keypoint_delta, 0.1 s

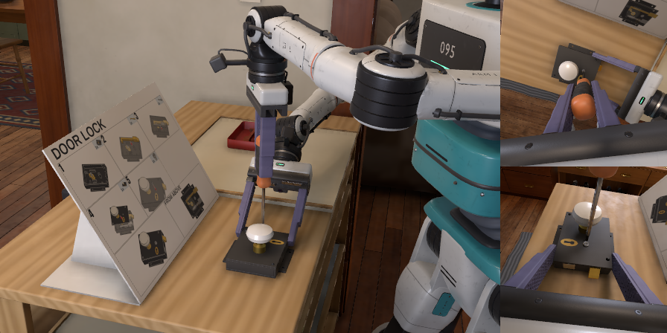R 43 587 994, -22 57 -79, -96 0 27, 95. L 34 428 970, 0 100 0, -19 0 98, 29. Base. Camera 610, 1 40 91, 100 -2 0

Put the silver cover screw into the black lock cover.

R500500500490500502510500497 L501500499495500469504500532 B500500500
